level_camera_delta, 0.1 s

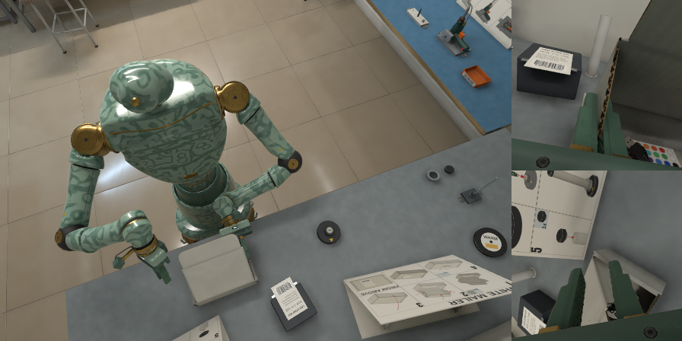R -341 989 146, 19 83 -53, -76 46 45, 26. L -96 1100 226, 37 8 -93, -93 -3 -37, 2. Base. Camera 1206, -5 89 46, 100 6 0

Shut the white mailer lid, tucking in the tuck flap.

R510478496524511488500 L500501499501500500498 B500500500
